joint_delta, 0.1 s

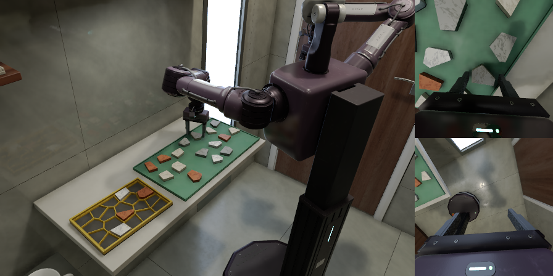R joints 8 134 5 123 -74 44 128, 355 -367 313, 0 0 -100, 0 -100 0, 110. L joints 93 25 -112 80 -70 6 95, 534 134 33, -1 0 -100, 77 63 0, 67. Torso joints 749. Base. Camera -572 862 908, 67 -48 -56, -56 -82 3

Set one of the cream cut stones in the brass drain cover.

R501500500500500500500500 L497499500499503497500500 B500500500
